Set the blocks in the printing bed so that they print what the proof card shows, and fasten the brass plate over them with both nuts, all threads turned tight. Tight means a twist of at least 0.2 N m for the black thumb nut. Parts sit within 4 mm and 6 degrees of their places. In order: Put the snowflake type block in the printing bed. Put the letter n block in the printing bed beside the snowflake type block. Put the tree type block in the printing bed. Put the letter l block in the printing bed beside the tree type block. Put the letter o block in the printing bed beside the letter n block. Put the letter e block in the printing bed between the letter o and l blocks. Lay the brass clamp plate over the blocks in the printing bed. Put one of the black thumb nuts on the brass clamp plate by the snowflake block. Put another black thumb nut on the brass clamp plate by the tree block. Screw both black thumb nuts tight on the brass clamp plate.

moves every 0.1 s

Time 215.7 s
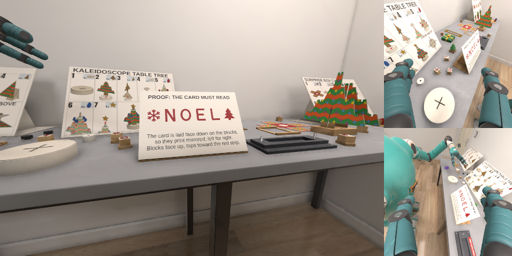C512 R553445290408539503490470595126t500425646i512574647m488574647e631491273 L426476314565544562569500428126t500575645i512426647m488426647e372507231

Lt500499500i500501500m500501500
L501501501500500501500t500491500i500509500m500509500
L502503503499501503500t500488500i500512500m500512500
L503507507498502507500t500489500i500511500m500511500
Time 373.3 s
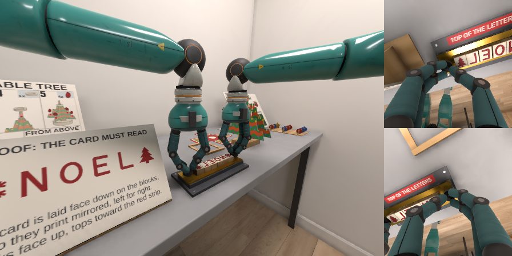C512 R535539350501600500599499515003t500490645i512509646m488511646e596479307 L499537322500600501599500514003t500510645i512490646m488492646e432472289

R500505502499560501500m500499501 L501505499500561500500
R500505501500561501500 L500505499500562500500m500498501
R500505501500561500500m500498501 L500505499500561500500
R500505501499561500500 L500505499499561500500i500502501
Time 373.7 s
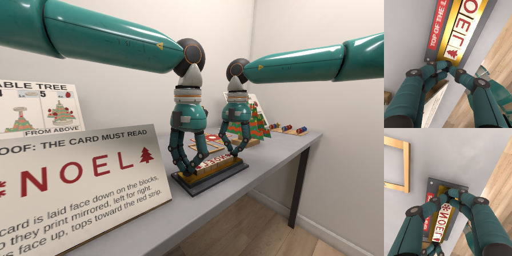C512 R535539350501600500581499441003t500490645i512509646m488510646e596480307 L498537322500600502580501440002t500510645i512490646m488492646e431472289

R500505502500561500500m500498501 L500505499499561500500
R501505501500561500500i500502501 L500505499499561499500
R501505501500561500500 L499505498499562499500m500498501
R501505501500561500500 L499505499499562500500
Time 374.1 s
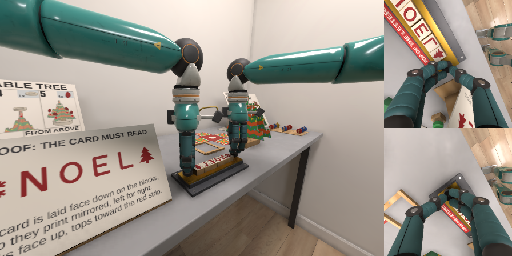C512 R536539350501600499493499400003t500490645i512510647m488509647e596481307 L498537322500600502492502400002t500510645i512491647m488491646e430472289

R501505501500557500500 L499505499500557500500m500498501
R501501501500536500500e501498500 L499501499500536500500
R500497501500510500500 L500497499499510501500
R499497501500479500500i500501500 L501496499499479501500e503494501
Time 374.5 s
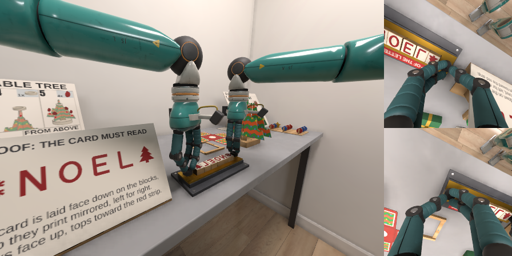C512 R536538350500600499454499411003t500490645i512510647m488509647e596481307 L497536321500600501453501412003t500510645i512491647m488490647e430471288

R499497500500453500500i500499499m500501499 L502497499499454500500i500500499m500501500e502494500
R499499500500442500500 L502500499499442499500
R498500500501441500500 L502500500500440500500
R498502499500441500500 L502501501500440500500i500499500
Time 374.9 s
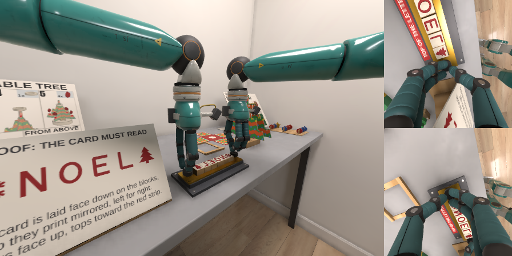C512 R535538350501600499540499408003t500490645i512510646m488509646e596480307 L498536321500600501539501408002t500510645i512491646m488490647e431470288

R499500499500440500500 L502500501500440500500
R499500499500439500500 L501500501500440500500
R499500498500440500500 L501500502499440500500
R499500498500441500500 L501500502500441500500
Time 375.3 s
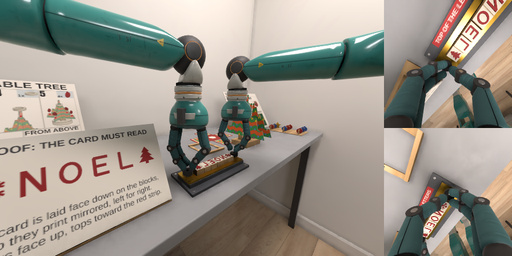C512 R535538350501600499593499464003t500490645i512510646m488509646e596479307 L499536322500600501593500463003t500510645i512491646m488490647e432471289

R499501498500441500500 L500501501500441500500
R500501498500440500500 L500501502500440500500
R501500498500444500500 L499500502500444500500
R501500499500465500500 L500500501500465500500
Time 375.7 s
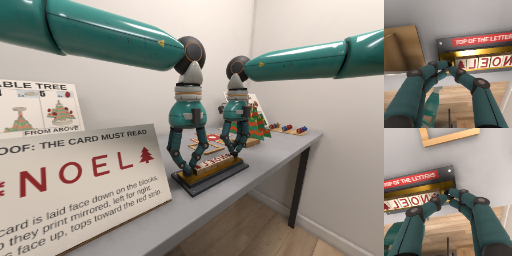C512 R535538349501600499585500553003t500490645i512510646m488509646e596478307 L499536322500600501585500552003t500510645i512491646m488490647e432471289

R500500500500487500500 L500500500500487500500
hold
hold
R500505500 L500505500
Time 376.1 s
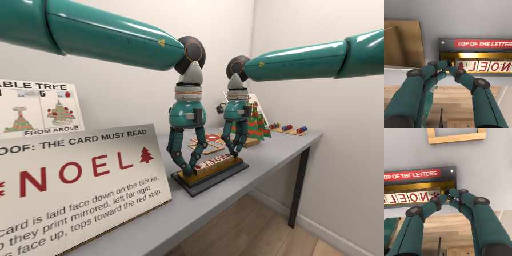C512 R535538349501600499582500557003t500490645i512510646m488509646e596478307 L499536322500600501583499556003t500510645i512491646m488490647e432471289

R500509500500504500500 L500509500500504500500
R500507501500525500500 L500507499500525500500
R499505501500547500500 L501505499500548500500m500499500
R500505501499558500500i500501501m500500501 L501505499500558500500
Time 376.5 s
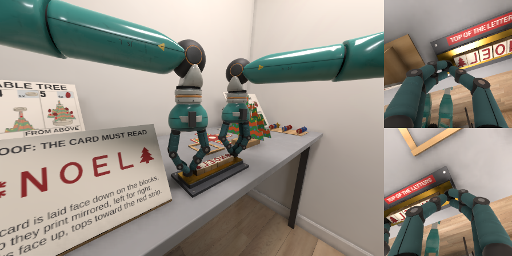C512 R535539350501600500599499514003t500490645i512509646m488510646e596480307 L499537322500600501599500513002t500510645i512490646m488492646e432472289

R500505501499560501500 L501505499500560500500
R500505501500560501500 L500505499500561499500m500497501
R500505501500560500500e500501500 L500505499500561499500
R500505501499560500500i500502501 L500505499500561500500i500501501
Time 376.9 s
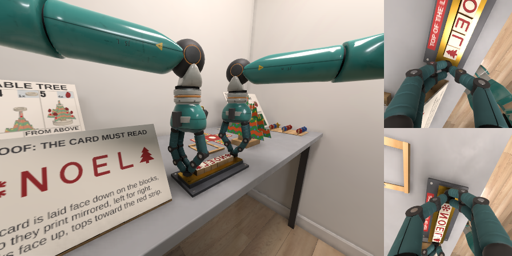C512 R535539350501600500580499441002t500490645i512509646m488510646e596480307 L498537322500600501580501440002t500510645i512490646m488491646e431472289

R500505502500561500500 L500505499500561500500
R501505501500560500500i500502501m500500501 L499505499499560500500m500497502
R501505501500561501500 L499505499499561500500
R501505501500561500500m500499501 L499505500500561500500i500500501
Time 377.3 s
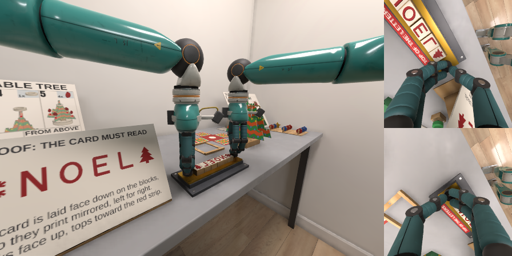C512 R536539351500600499504499400003t500490645i512510646m488510646e596481307 L498537321500600501503501400002t500510645i512491646m488491646e431472289

R501504500500557500500i500501501 L499504500500557500500
R500501500500535500500m500499501 L500500500499536500500
R500497501500509500500 L501497499499510500500i500500501
R499496501500478500500 L501496499499478500500i500500501e503494501
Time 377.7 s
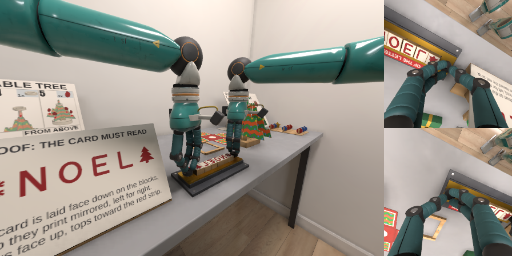C512 R536538350500600499454499411003t500490645i512510647m488509647e596482307 L497537321500600501453501412003t500510645i512490647m488490647e430471288

R498497500500454500500i500499500 L501497500499453500500i500501500m500499500
R498500500500443500500m500500499 L502499500500443500500i500500499m500501499
R498501500500440500500i500499499 L502501500500441500500i500500499
R498500500500440500500 L502500501500440500500
